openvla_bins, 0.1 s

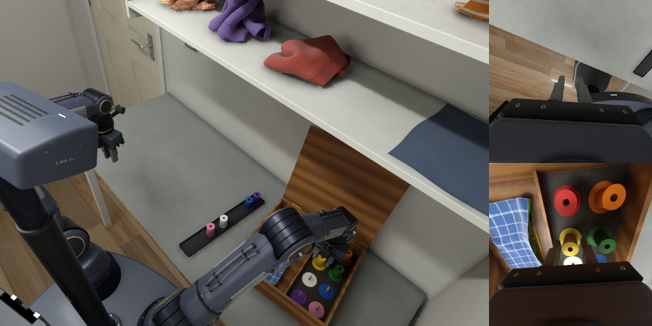R 265 328 1078, -10 70 70, 80 47 -36, 39. L -460 -22 1084, -10 70 70, 87 40 -28, 23. Base. Camera 1835, 10 -70 -70

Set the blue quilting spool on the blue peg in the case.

128 123 124 128 128 128 89 128 128 128 128 128 128 53 128 128 128
